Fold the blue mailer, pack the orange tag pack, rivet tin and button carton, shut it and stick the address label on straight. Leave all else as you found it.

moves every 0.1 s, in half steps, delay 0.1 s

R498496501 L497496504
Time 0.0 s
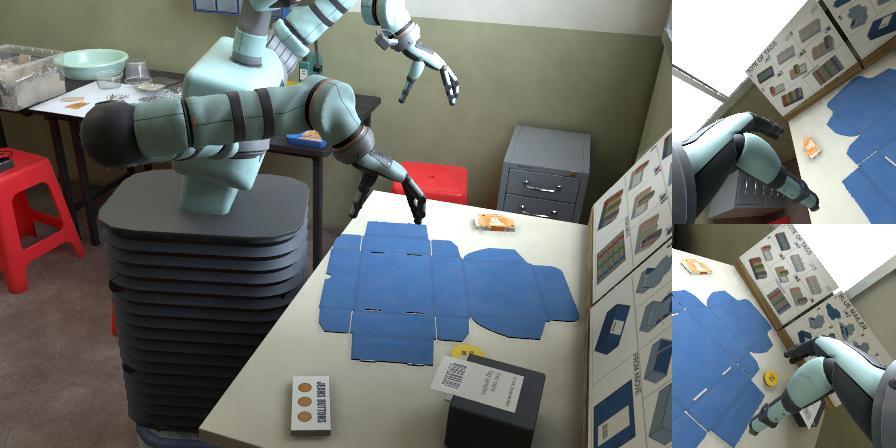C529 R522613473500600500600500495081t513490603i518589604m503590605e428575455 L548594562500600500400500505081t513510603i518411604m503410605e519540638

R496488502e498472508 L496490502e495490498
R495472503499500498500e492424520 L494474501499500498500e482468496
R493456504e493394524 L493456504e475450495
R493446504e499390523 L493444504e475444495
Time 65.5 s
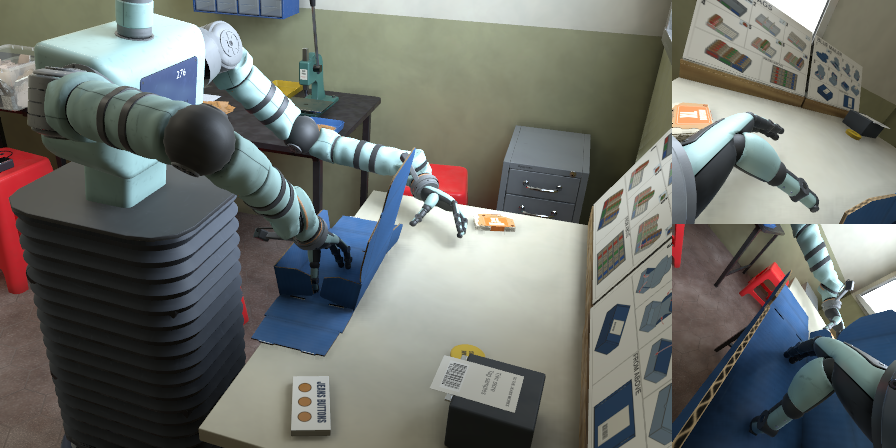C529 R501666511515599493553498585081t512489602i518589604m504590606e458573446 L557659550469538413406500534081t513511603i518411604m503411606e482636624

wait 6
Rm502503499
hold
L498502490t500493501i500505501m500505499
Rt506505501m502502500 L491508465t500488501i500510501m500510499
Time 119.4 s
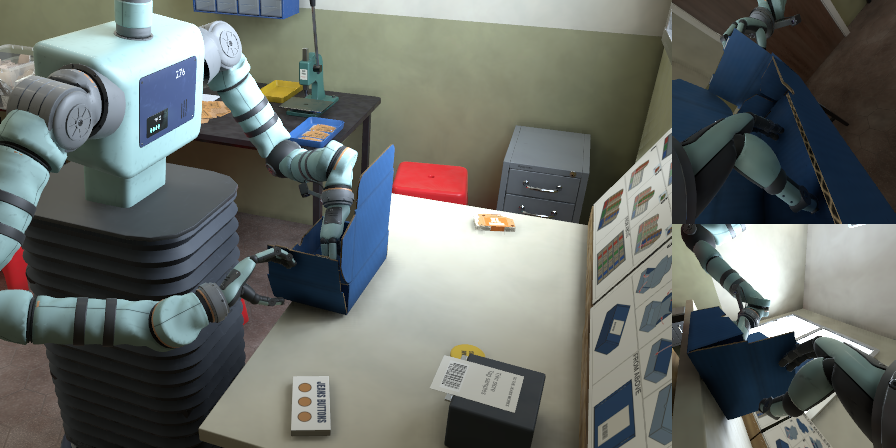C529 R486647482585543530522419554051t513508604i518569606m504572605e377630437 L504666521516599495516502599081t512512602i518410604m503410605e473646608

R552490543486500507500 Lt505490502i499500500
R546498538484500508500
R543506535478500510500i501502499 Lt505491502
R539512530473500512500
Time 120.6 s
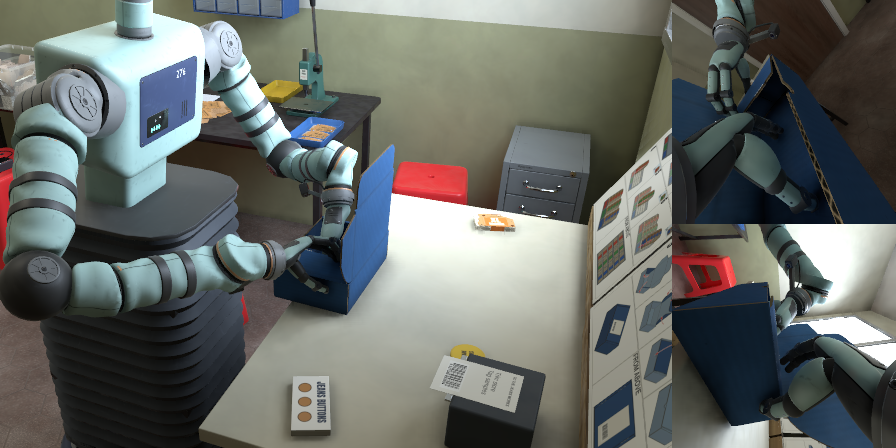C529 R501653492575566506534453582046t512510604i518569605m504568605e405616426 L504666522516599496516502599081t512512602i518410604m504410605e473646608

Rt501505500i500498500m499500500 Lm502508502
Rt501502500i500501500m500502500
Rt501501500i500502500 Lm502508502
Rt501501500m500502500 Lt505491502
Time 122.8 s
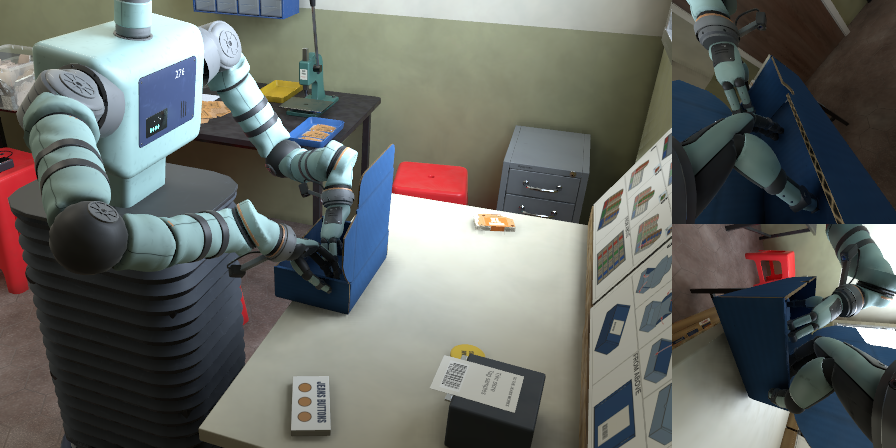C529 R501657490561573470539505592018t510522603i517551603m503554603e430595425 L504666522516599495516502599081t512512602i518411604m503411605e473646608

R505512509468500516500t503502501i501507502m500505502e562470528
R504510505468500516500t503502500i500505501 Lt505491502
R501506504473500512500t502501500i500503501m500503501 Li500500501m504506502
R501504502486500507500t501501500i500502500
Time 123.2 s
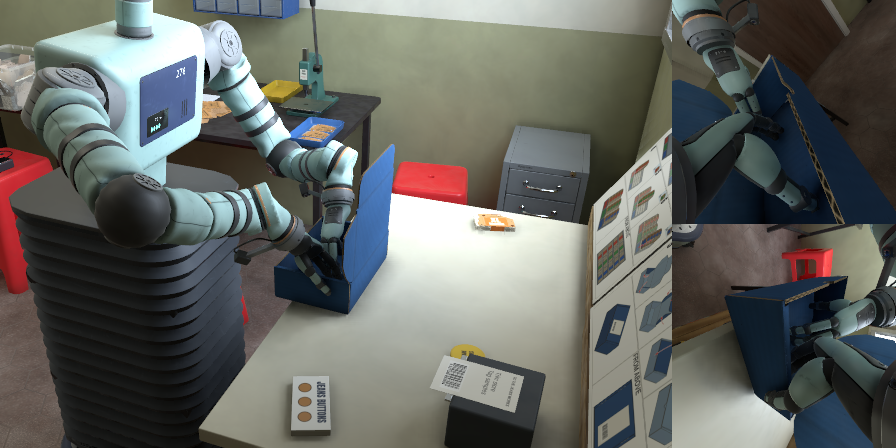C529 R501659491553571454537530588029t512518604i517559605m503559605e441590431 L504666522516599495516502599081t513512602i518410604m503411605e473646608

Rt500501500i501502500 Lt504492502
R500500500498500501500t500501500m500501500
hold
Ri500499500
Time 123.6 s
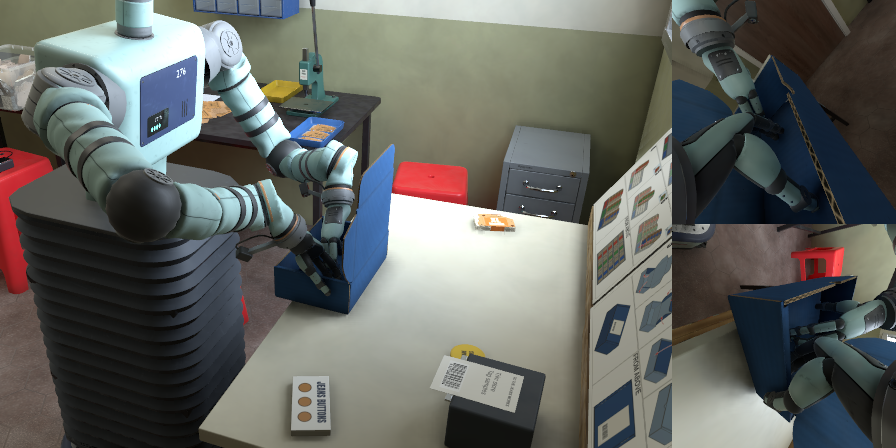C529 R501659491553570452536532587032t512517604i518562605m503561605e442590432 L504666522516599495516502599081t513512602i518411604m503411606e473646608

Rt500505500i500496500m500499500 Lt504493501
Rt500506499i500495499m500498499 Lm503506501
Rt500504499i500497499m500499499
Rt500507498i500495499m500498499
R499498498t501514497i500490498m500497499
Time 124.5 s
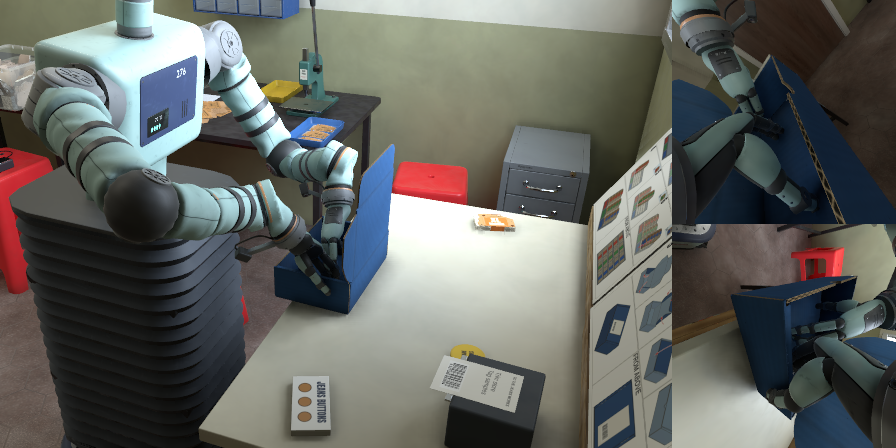C529 R501659490553570452536532588021t512522603i518558604m503555603e441589431 L504666522516599495516502599081t513512602i518411604m503411605e473646608

R499496496t502525490i499481493m500496498 Lm504506501
R499496496t502526488i499477491m500496498
Rt502527487i500476490m500496498 Lt504492502
R497498499t502531485i499472488m501491498
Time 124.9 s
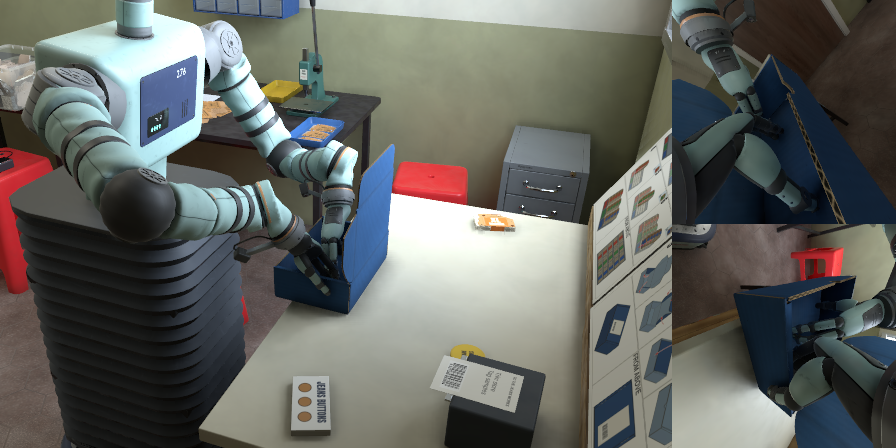C529 R501659489553570453536532588016t513526603i517557604m503552602e440589430 L504666522516599496516502599081t513512602i517411604m504410605e473646608

hold
Rt501529486m500493499 Lm503505502
Rt503530485i497481492m500495499
Rm500494498 Lt504491502i501500500
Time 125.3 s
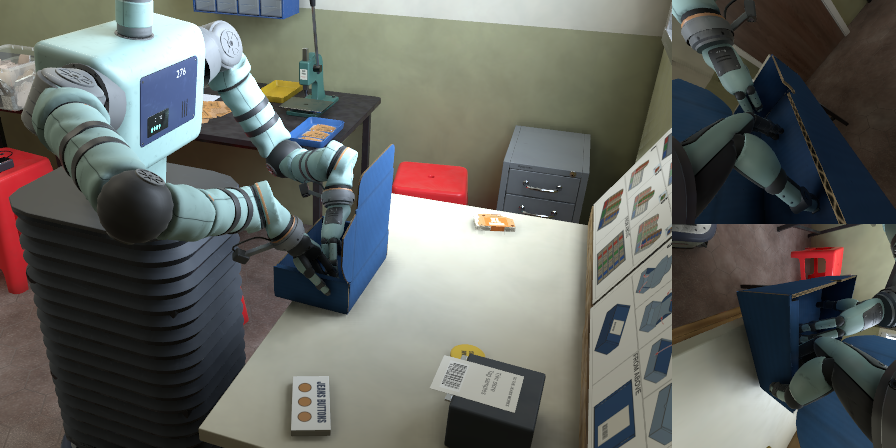C529 R500659488553570452537532587005t512530602i519548603m504546602e440589430 L504666522516599495516502599081t513512602i517411604m504411605e473646608

Rt503531484i498481491
R501498504t503531483i498480490m500494497 Lm502505502
hold
R501498504500500500500 Lm502504502
R503500501509500497500 Lt504491502
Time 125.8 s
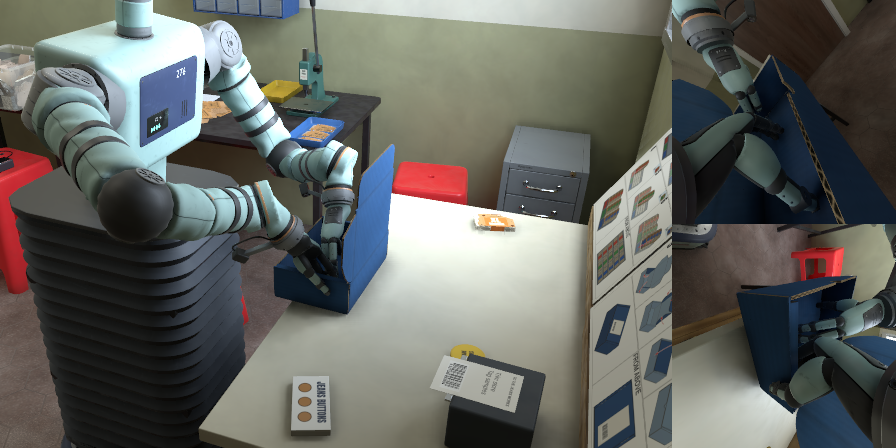C529 R500659488553570452537532587004t512530603i518547604m503546602e440589430 L504666522516599495516502599081t513512602i518411604m504411605e473646608

R502502499519500493500
R502506499524500491500
R504508499528500490500
R503510497527500488500 Lm503504501
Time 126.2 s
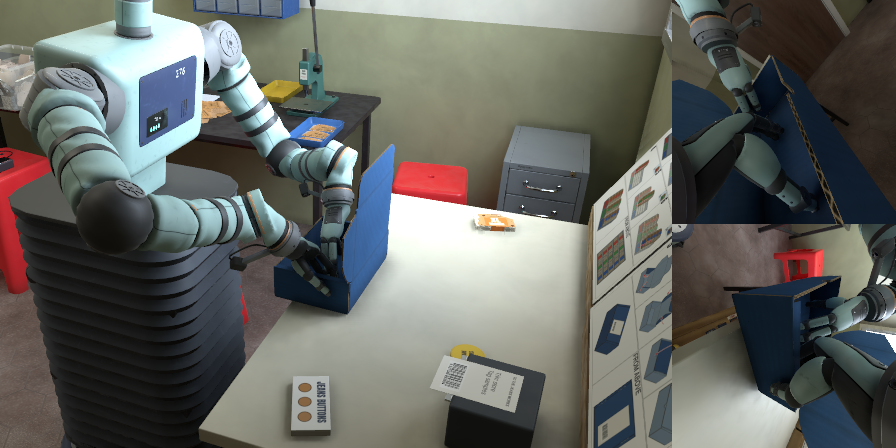C529 R500659488558574465538513591003t510530603i518546603m503545602e432593426 L504666522516599495516502599081t512512602i518411604m503411606e473646608

R505514496527498488500
R506516498526498490500
R506518498523500492500t509531482i498484491
R506518498515500494500
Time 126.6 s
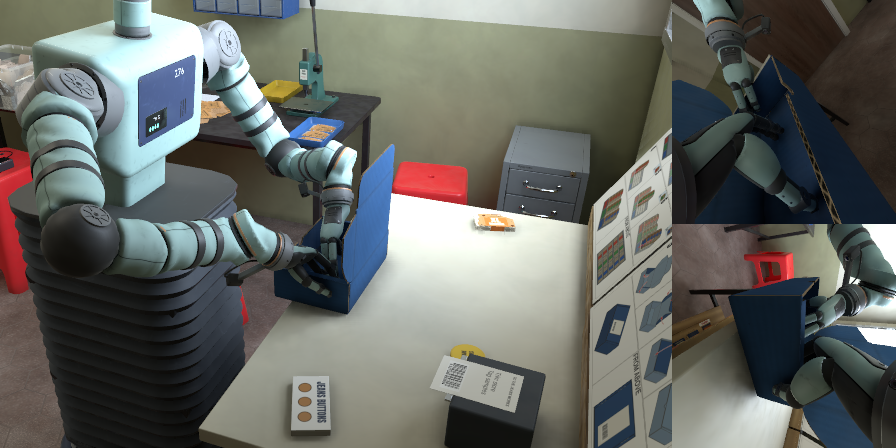C529 R500660488565573480539490592003t507531602i518546603m503548602e422600423 L504666522516599495516502599081t512512602i518411604m503411605e473646608

hold
Li499500500m504503501
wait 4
Li500501500m505503501
Li501501500
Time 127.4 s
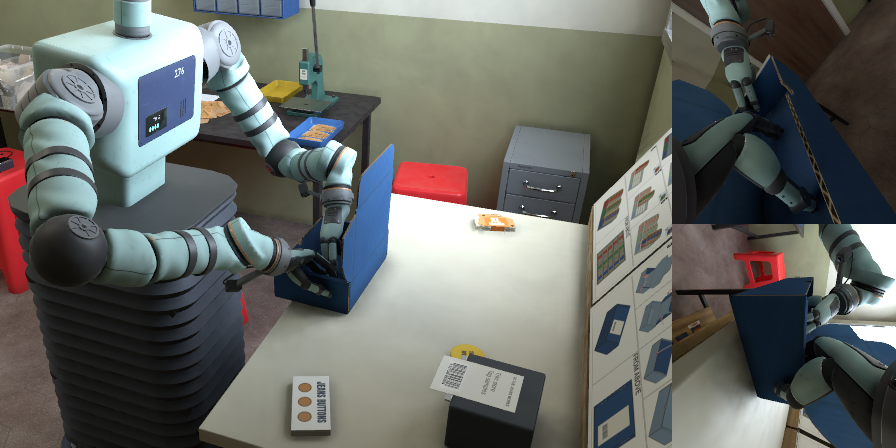C529 R500660488566573481538489592003t507532601i518546603m503548603e420602423 L504666522516599495516502599081t512512602i517411604m503411605e473646608

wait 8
Li500502500m505503500
Li500503501
Li500504501m505503501
Li500505501
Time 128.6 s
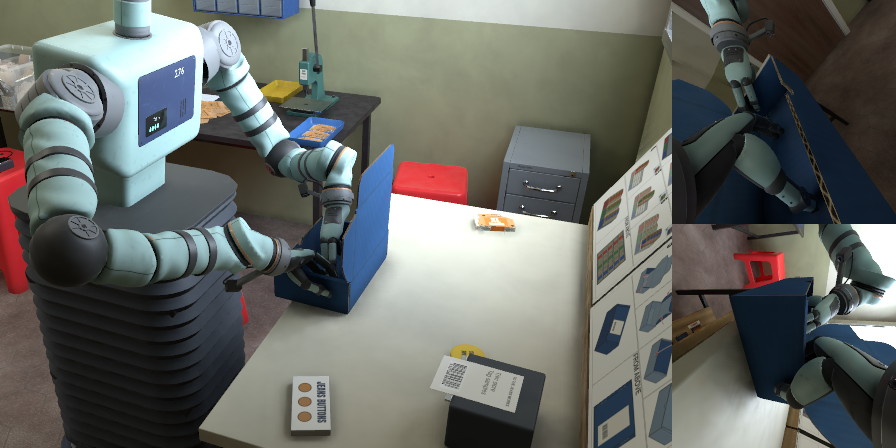C529 R500660488566573481538489592003t507532601i518546603m503548603e420602423 L504666522516599495516502599081t512512602i518413604m505410605e473646608

Li500506501
Li499507502
Li499508502m503503501
Li500509502
Li500510502
Li500511502m502502501
Li500512502
hold
Lm501502501
hold
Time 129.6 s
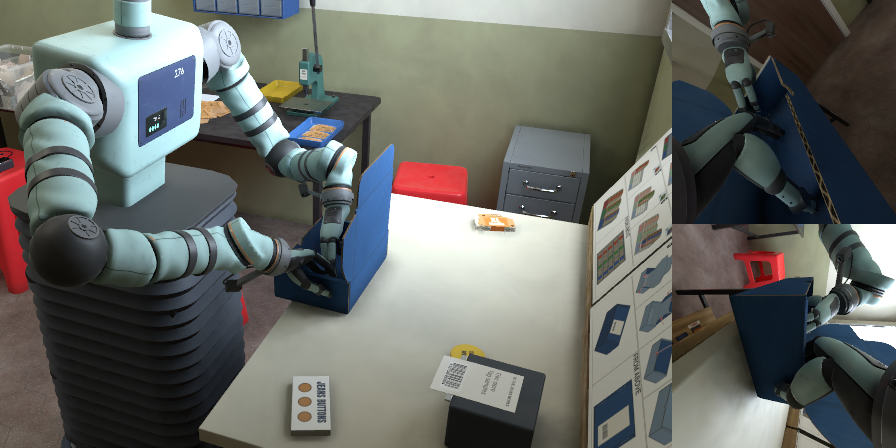C529 R500660488566573481538489592003t507532601i518546603m503548603e420602423 L503666522516599494517503599081t511512602i517416605m505411606e473646608

Lm501501501
hold
Lm501501501
Li501510502m500501500
hold
Li502510502
hold
Lm500500501
Lm499500500
hold
Li503510502
hold
Lm500499500
hold
Rt509528486i498485492m501492497
R507514502t504513495i499493497m501497499
R507512502t500499500i499500500m499500500 Lt505492502
Ri499501500m499501500 Li503510502
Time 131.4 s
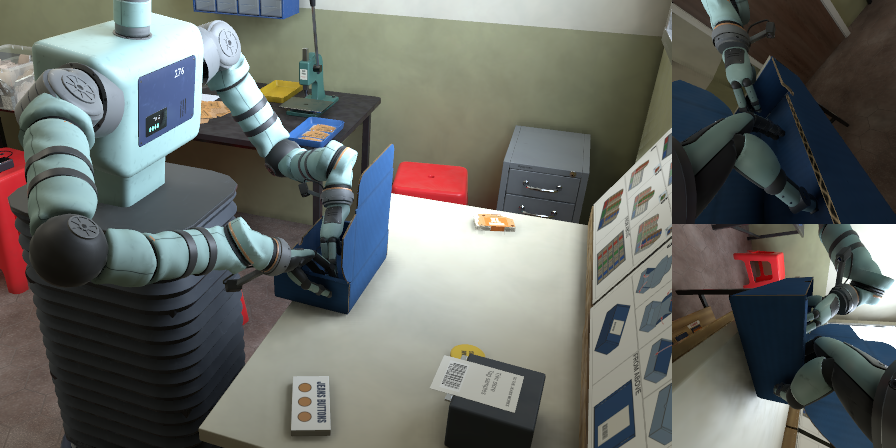C529 R500660488565573481538489592005t506530602i519547603m503549603e420602423 L503666522516599494516503599081t511512602i517416605m503410606e473646608

R506508500t501499500i500502500m500502500
R504498500t501500500i500503500m500503500 Lt505492502
R503490501501498502500t501498500i500504500m500504500
R501470502506498504500t503489501i500511501m500511501 Li502510502
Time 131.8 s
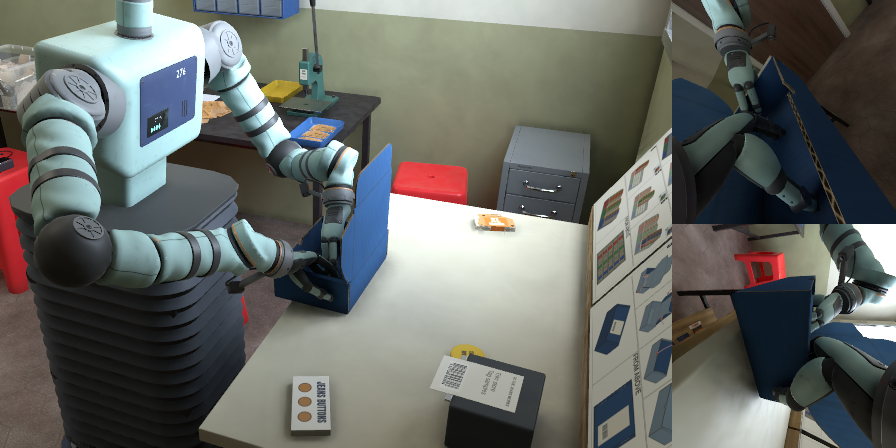C529 R501660488565574482538489592011t507527602i518550603m503552603e421601423 L504666522515599494516503599081t512512602i518416605m503410606e473646608

R503444501509498507500t505481502i500517502m500516502
R504424500516500509500t505478502i500521502m501519502
R504408500523504511500t503481501i499520501m501520501
R503410501528508507500t501483500i499519500m501519500 Lt504493501
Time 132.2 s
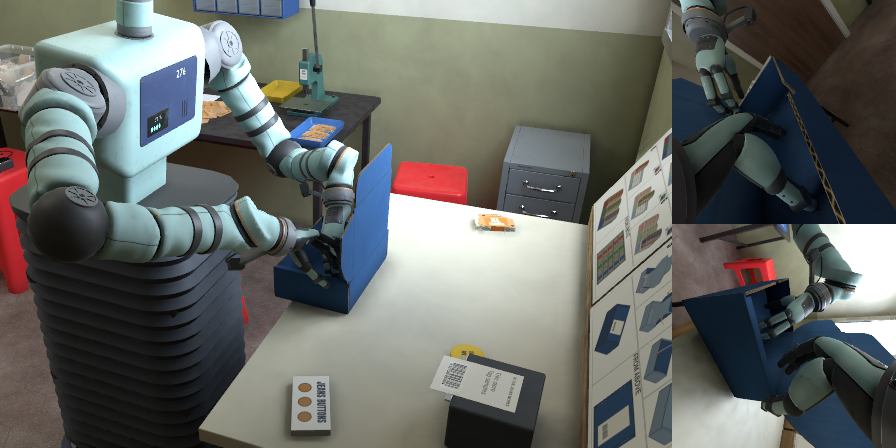C529 R501644488560580491540481590056t512505605i518573606m503573605e422587420 L504666522515599494516503599081t513512602i518416605m503410606e473646608

R501424502531512503500t500485499i499513499m500516500
R501432502532516501500i500509498m500510500
R501436504533518498500
R503438503531520497500e474512493
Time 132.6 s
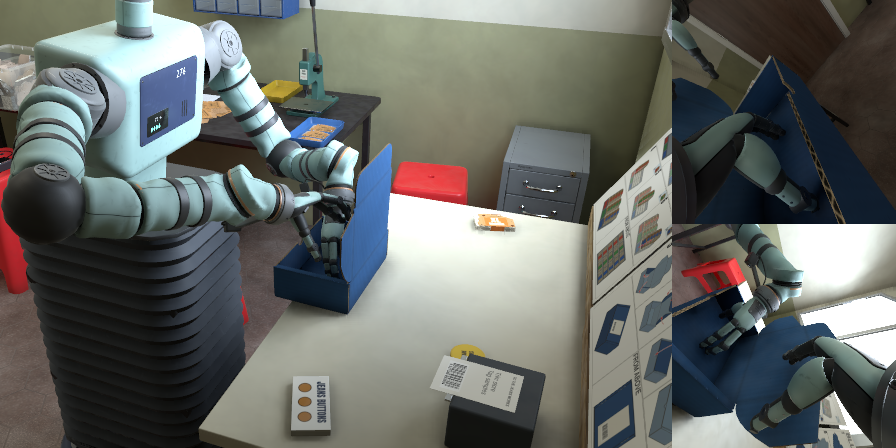C529 R501628490559581504550461577081t512490603i518585605m503589605e416584418 L504666522515599495516503599081t513512602i518416605m503410606e473646608

R503438501531520497500 Li501511502
R501438502533518496500
R501438504533518496500
R511438502531520497500 Lt504493502
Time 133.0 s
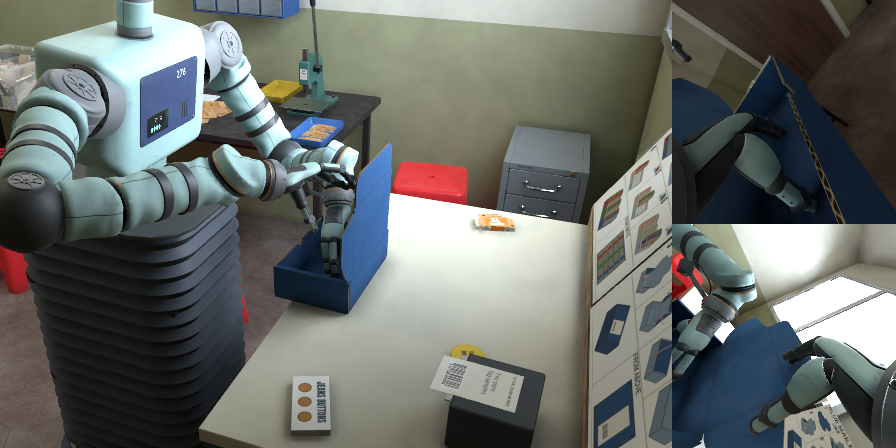C529 R501613491562577515560442555081t512490603i518586605m503589605e411587417 L504666522515599495516503599081t512512602i518416605m503410606e473646608

R523438500531520497500
R546454498523514498500 Li501510502
R571480495513506500500 Lt505492502
R560514495504500499500
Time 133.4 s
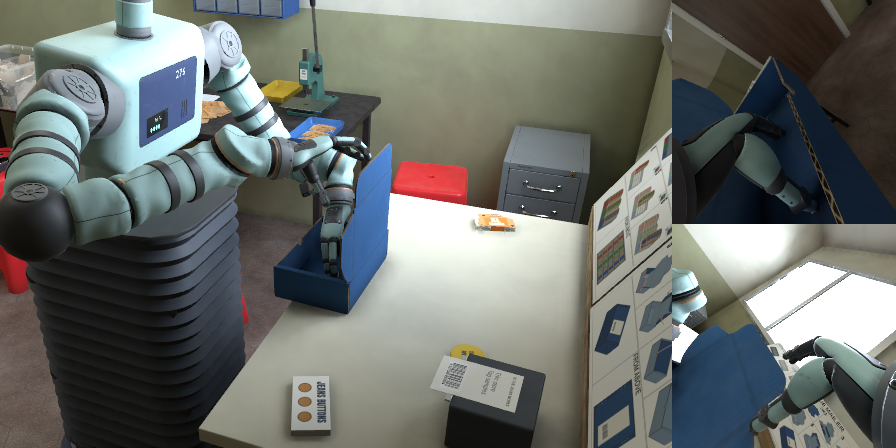C529 R511605490563575521564435541081t512490603i518586605m503589605e417590419 L504666522515599494517503599081t512512602i518416606m503410606e473646608

R529548498499496498500
R509550501500486500500
R503532501502474499500
R503516501501466497500
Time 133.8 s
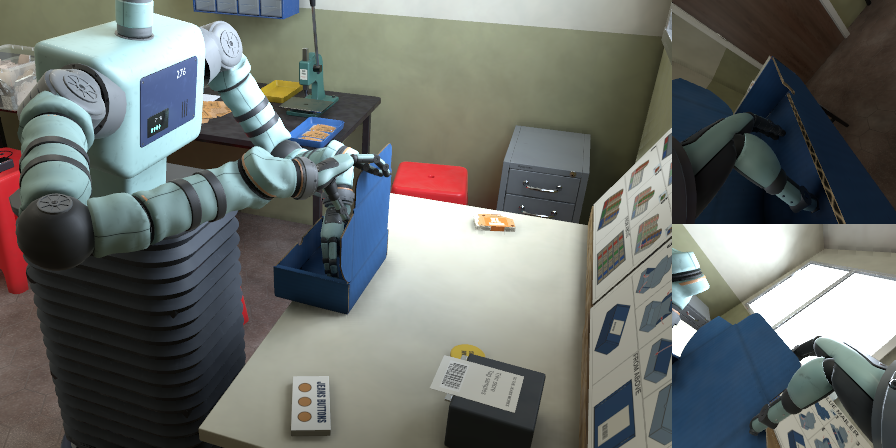C529 R514613490561574528558434548081t513490603i517587605m503589605e419592420 L504666522515599494517503599081t512512602i518416606m503410606e473646608

R503508501500464500500i500502499
R503504501500462500500t499500500i501502499
R503504501498462501500 Lt505493501
R499504503496462501500e535446515
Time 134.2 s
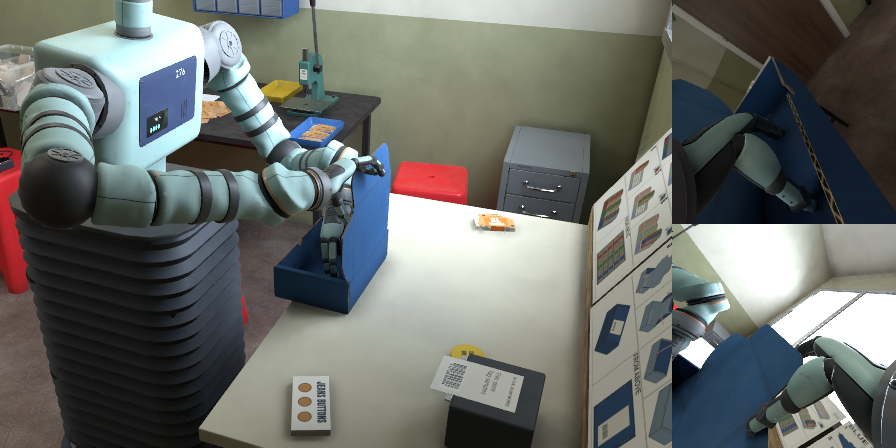C529 R514614491551573544542433561081t516488603i517588604m503589605e425575421 L504666522515599495517503599081t512512602i517416606m503410606e473646608

R498504505494462502500t496502500
R496506506491464503500t494502500i502502499
R496506506486464503500t492502500
R496508508482466502500t490502500
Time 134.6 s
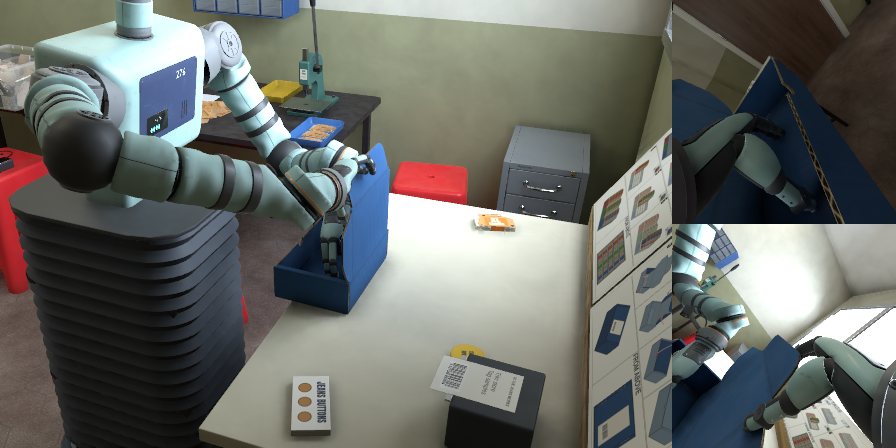C529 R512615493536578552526438574081t519489603i517588604m503589605e432567425 L504666522515599495517503599081t512512602i517416605m503410606e473646608

R498510511475470503500t489502500i502503499
R499510513471474502500t487502500
R500512513467478502500t486501500
R503514514463482503500t484500499
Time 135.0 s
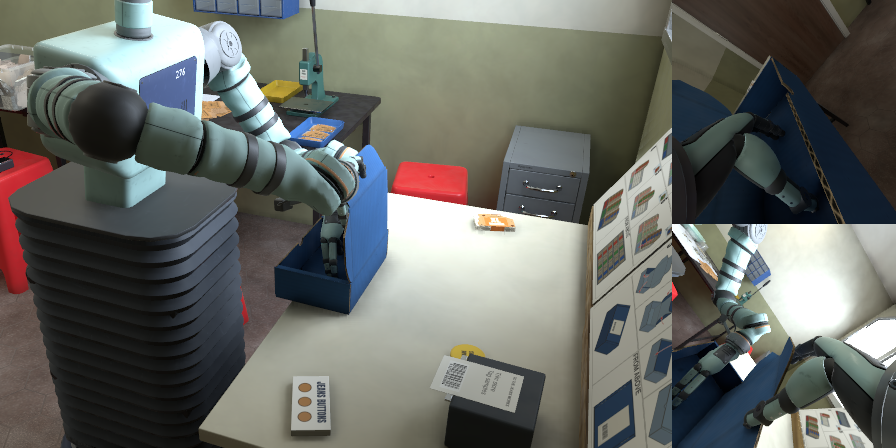C529 R510617494525587542513454588081t519491604i515592603m503590605e438559430 L504666522516599495516503599081t512512602i517416605m503410606e473646608

R501516515460486502500t483499498i505498501 Li503510502
R503516514460492500500t484499497i505497501
R505516513464498501500t485499497i505498501
R505512509472500500500i504499500
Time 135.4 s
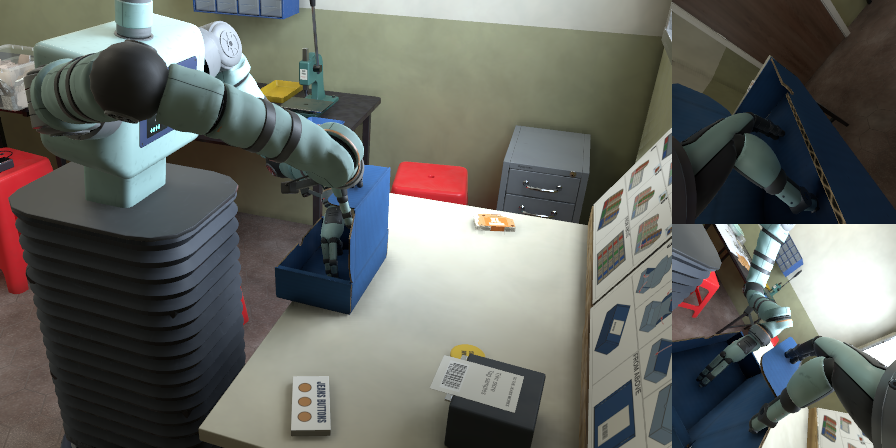C529 R510620496522596518510480597081t507490602i519588605m502592605e443549437 L504666522516599495516502599081t513512602i517416605m504410606e473646608

R504506505481500501500t491500498 Lt504493502
R503506503485500501500t495500499m502497501 Li504511502
R503506501487500500500t497500499i500503499 Lt504492502
R503506501489500500500t498500500i498504499m502496501
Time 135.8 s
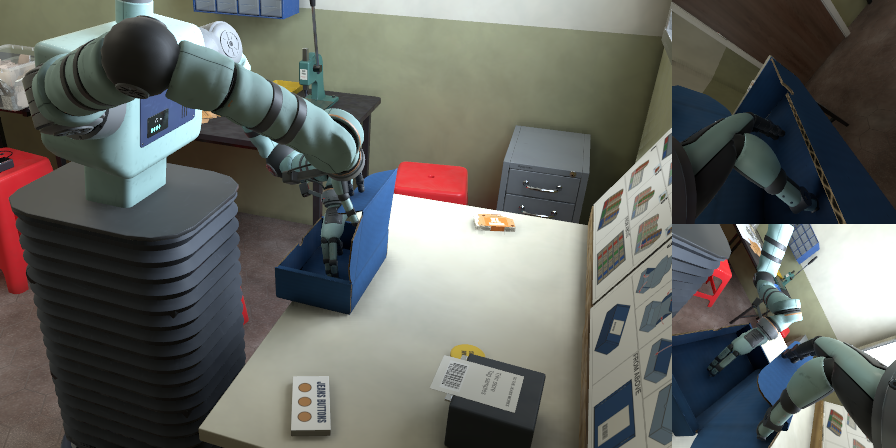C529 R510621496522597509511488599081t504490602i520586605m503592605e445544441 L504666522515599495516503599081t513512602i517416605m504410605e473646608

R503506503490502502500t500499500m502495501
R503506501492502501500i498502499
Rt502499500m501495502
Rt503500500m501494502 Li504511502
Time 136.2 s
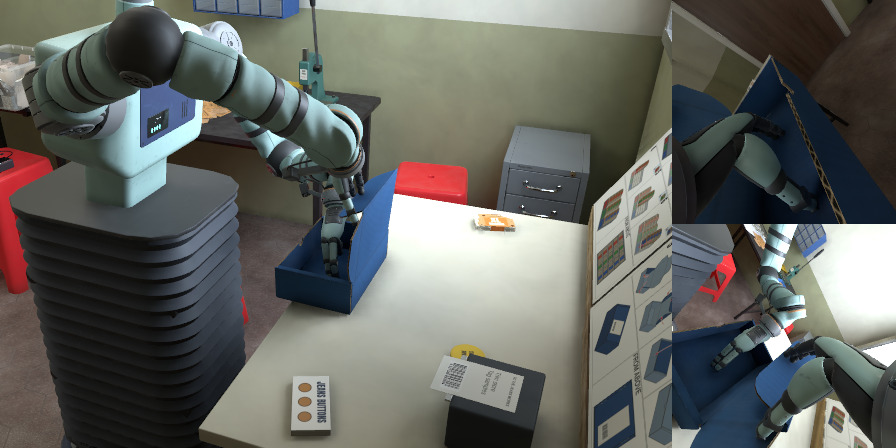C529 R510621496522597506512491599081t505490602i518589604m504592605e445543443 L504666522516599495516502599081t513511602i517415605m504410605e473646608

Rt504500499
Rt505500501m500494501 Lt504493502
Rt505499501m500493501
Rm499493501 Lt504493501i504511502
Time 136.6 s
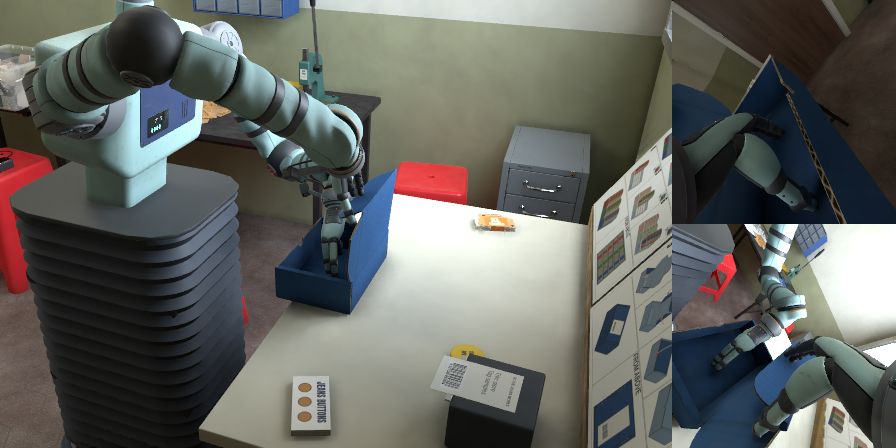C529 R510621496522597506512491599081t511489603i518589604m504591605e445543443 L504666522515599495516503599081t513512602i517416605m504410605e473646608

R502502499t502506502i500496502
R499488496504506505500t501512501i500488501m499490500
R497474491512514508500t500511501i500485501m500487500 Li504511502
R496468484517520513500t500512500i500488500m500487500 Lt504494501
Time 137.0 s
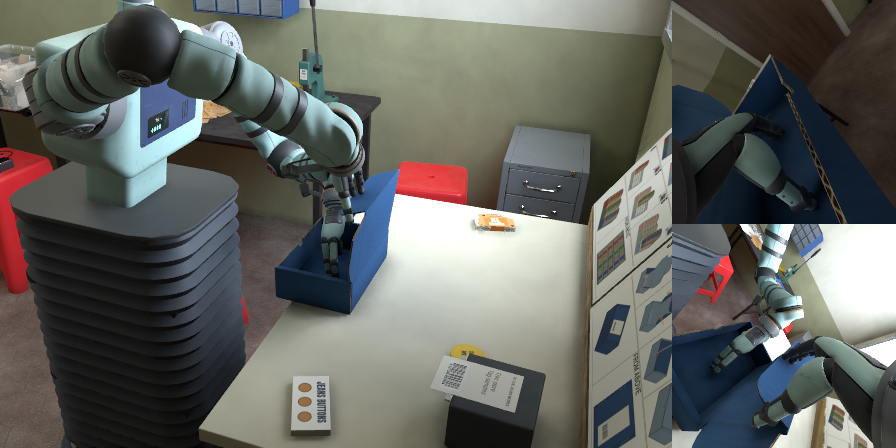C529 R510617495518598511519486597066t513500605i518577605m504581605e444542441 L504666522516599495516502599081t513511602i517415605m504410605e473646608

R498468482521522516500t500511500i500489500m500487501
R503472480521524516500t500510500i500495500m500488500
R505480479521524516500t500504500i500495500m500495500 Li504511502
R505486479522524513500t500504500i500497500m500495500
